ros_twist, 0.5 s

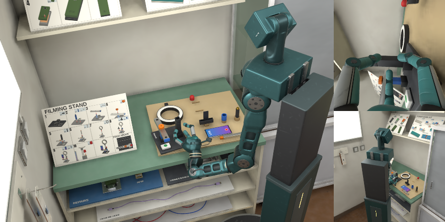R 484 6 88, 92 -38 6, 24 44 -86, 45, tips 0 -31 152, 27 16 152, -27 16 152. Base. Camera -513 991 1375, 58 -51 -64, -71 -70 -7

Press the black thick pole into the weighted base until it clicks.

twist: {linear: {x: -0.033, y: -0.007, z: 0.054}, angular: {x: 0.13, y: 0.65, z: 0.06}}
gripper: {position: 0.039}
thumb: {thumb_x: 0.000, thumb_y: -0.002, thumb_z: 0.004}
index: {index_x: 0.003, index_y: 0.002, index_z: 0.003}
middle: {middle_x: -0.003, middle_y: 0.003, middle_z: 0.004}
cmd_vel: {linear: {x: 0.000, y: 0.000}, angular: {z: 0.000}}
